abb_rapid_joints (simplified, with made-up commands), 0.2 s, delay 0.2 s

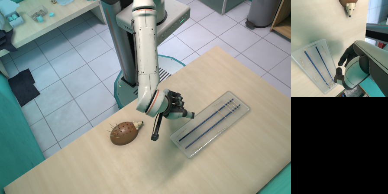R joints 47 48 75 -10 100 75, 560 -327 82, 55 61 -57, -76 8 -65, 0, tips 24 52 155, 26 81 156, 9 61 105, -14 57 94, -30 55 84. Torso joints 520. Base. Camera 821 -728 954, -44 34 -83, 73 68 -11
MoveAbsJ [46.5,47.7,75.0,-9.6,99.6,74.9], v10, fine, tool0;
g_MoveTo 0.0;
Set_thumb [24.3,52.3,154.6];
Set_index [26.2,80.9,156.4];
Set_middle [8.6,61.4,105.0];
Set_ring [-14.3,56.9,93.7];
Set_little [-30.0,55.3,84.2];
Set_torso [520.5];
Set_base [0.0,0.0,0.0];

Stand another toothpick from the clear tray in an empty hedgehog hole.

MoveAbsJ [44.2,47.2,74.8,-12.4,98.4,75.3], v60, fine, tool0;
g_MoveTo 0.6;
Set_thumb [24.4,52.3,154.6];
Set_index [26.1,80.7,156.4];
Set_middle [7.9,61.5,105.3];
Set_ring [-14.4,57.5,93.1];
Set_little [-29.7,55.3,84.0];
Set_base [0.1,0.2,0.0];
